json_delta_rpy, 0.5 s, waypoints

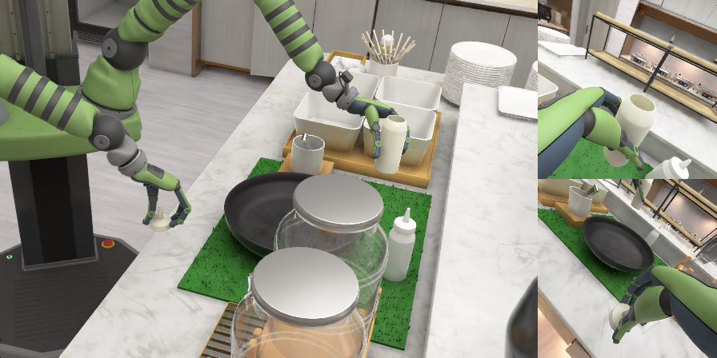R 570 243 110, 0 -1 -100, 29 96 -1, 43, tips 15 10 148, 24 69 144, 6 69 144. L 582 796 242, 81 5 -59, 5 -100 -2, 60, tips 15 -3 147, 23 -76 144, 5 -79 144. Camera 1776 45 1013, -79 30 -54, 31 95 7

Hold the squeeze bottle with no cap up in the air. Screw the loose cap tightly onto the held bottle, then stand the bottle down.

{"right": {"position": {"x": -9.5, "y": 3.1, "z": 60.0}, "rotation": {"roll": 0.3, "pitch": 0.4, "yaw": 25.6}, "grip": 0.25, "thumb": {"thumb_x": 4.5, "thumb_y": 39.2, "thumb_z": -1.0}, "index": {"index_x": -3.3, "index_y": -25.4, "index_z": -9.5}, "middle": {"middle_x": -0.2, "middle_y": -14.4, "middle_z": -4.9}}, "left": {"position": {"x": -26.9, "y": -148.9, "z": 10.0}, "rotation": {"roll": 0.8, "pitch": -0.2, "yaw": -23.7}, "grip": 0.37, "thumb": {"thumb_x": 1.4, "thumb_y": -24.7, "thumb_z": 1.9}, "index": {"index_x": -2.6, "index_y": 25.6, "index_z": -7.3}, "middle": {"middle_x": 0.6, "middle_y": 15.4, "middle_z": -5.1}}}
